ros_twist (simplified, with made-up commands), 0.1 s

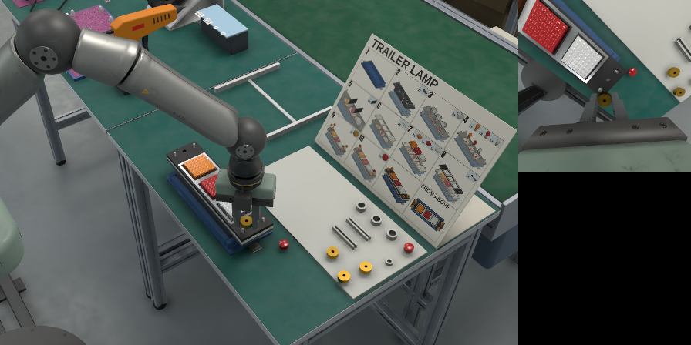R 521 -323 105, 0 0 -100, 72 -70 1, 25. Base. Camera 39 -1030 1089, 42 58 -70, 81 -58 1

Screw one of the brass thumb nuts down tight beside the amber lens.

twist: {linear: {x: -0.001, y: 0.224, z: 0.063}, angular: {x: 0.03, y: 0.04, z: 1.36}}
gripper: {position: 0.019}
cmd_vel: {linear: {x: 0.000, y: 0.000}, angular: {z: 0.00}}
